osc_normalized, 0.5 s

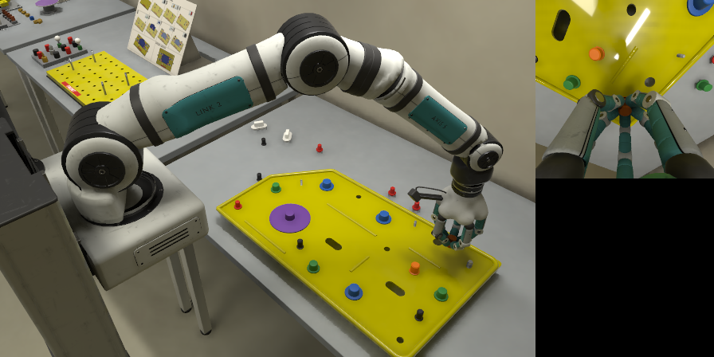R 653 -305 70, -1 0 -100, 97 -24 -1, 13, tips 0 -14 145, 14 -4 145, 9 12 145, -8 11 145, -14 -4 145. Base. Camera -93 -666 885, 44 63 -64, 79 -61 -6

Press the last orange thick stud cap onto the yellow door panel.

[0.114, -0.268, -0.003, 0.000, 0.000, 0.000, 1.00, 0.000, 0.000, 0.000, -0.008, -0.006, -0.001, 0.000, 0.000, 0.000, 0.000, -0.011, -0.004, 0.000, 0.000, 0.000, 0.000, 0.000, 0.000]
